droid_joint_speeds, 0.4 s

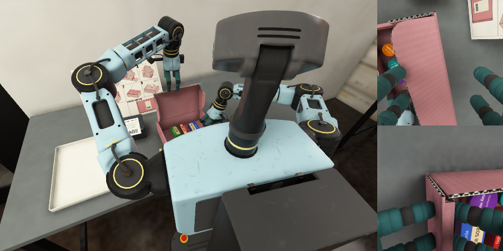R joints 79 42 -91 105 -89 72 139, 441 -86 41, -6 27 -96, -18 94 28, 6, tips 19 -11 108, 19 11 108, -19 11 108, -19 -11 108. L joints 112 22 -90 79 -81 98 56, 530 78 283, 17 3 -98, 98 -2 17, 73, tips 19 44 131, 19 -45 130, -19 -44 131, -19 44 131. Torso joints 641. Base. Camera -160 160 701, 69 -16 -70, -22 -97 0

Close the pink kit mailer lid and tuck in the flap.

[0.00, 0.00, 0.00, 0.00, 0.00, 0.00, 0.00, 1.00, 0.000, 0.000, 0.000, 0.000, 0.000, 0.000, 0.000, 0.000, 0.000, 0.000, 0.000, 0.000, -0.04, 0.17, -0.12, 0.37, -0.01, -0.17, 0.55, 0.36, 0.000, 0.000, 0.000, 0.000, 0.000, 0.000, 0.000, 0.000, 0.000, 0.000, 0.000, 0.000, -0.002, 0.000, 0.000, 0.000]
